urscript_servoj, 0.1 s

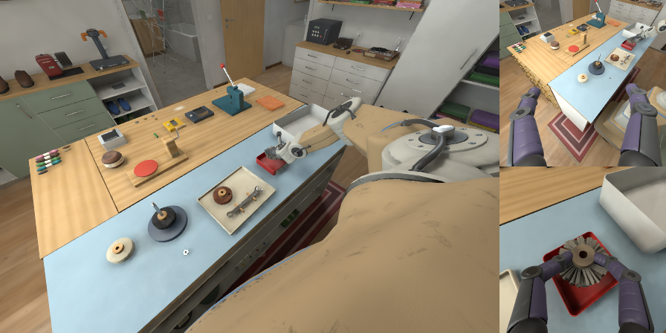R joints 60 53 -118 63 -1 -33 -138, 470 -598 957, 63 -43 -65, -56 -83 0, 28, tips 0 -22 146, 0 23 146. L joints 73 108 -59 95 -62 54 148, 296 488 1344, 55 -66 -51, -73 -68 8, 126, tips 0 75 146, 0 -74 147. Torso joints 713. Base. Head -42 48. Camera 42 -52 1585, 51 -44 -74, -67 -74 -1
servoj([1.0422, 0.9325, -2.0585, 1.1049, -0.0201, -0.5719, -2.4081]) # right
rq_move(199) # right
set_thumb([0.000, -0.022, 0.146]) # right
set_index([0.000, 0.023, 0.146]) # right
servoj([1.2813, 1.8790, -1.0368, 1.6606, -1.0810, 0.9429, 2.5798]) # left
rq_move(0) # left
set_thumb([0.000, 0.075, 0.146]) # left
set_index([0.000, -0.074, 0.147]) # left
set_torso([0.713])
set_base([0.000, 0.000, 0.0000])
set_head([-0.7316, 0.8458])

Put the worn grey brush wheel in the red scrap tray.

servoj([0.9954, 0.8837, -2.0622, 1.0144, 0.0085, -0.5407, -2.3939]) # right
rq_move(228) # right
set_thumb([0.000, 0.000, 0.137]) # right
set_index([0.000, -0.008, 0.133]) # right
